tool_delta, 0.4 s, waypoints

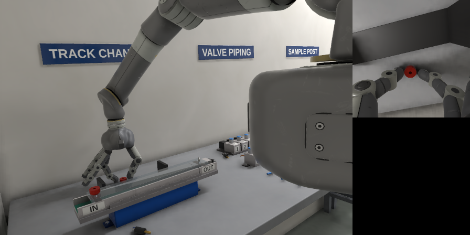R -218 334 810, 0 100 0, -96 0 -29, 28, tips 0 -28 175, 30 121 161, 0 24 178, -30 125 156. Base. Camera 361, -1 17 99, 100 7 0

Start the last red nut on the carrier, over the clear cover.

R500500504500500500490t500505500i500504496m500496500r500500500 B500500500
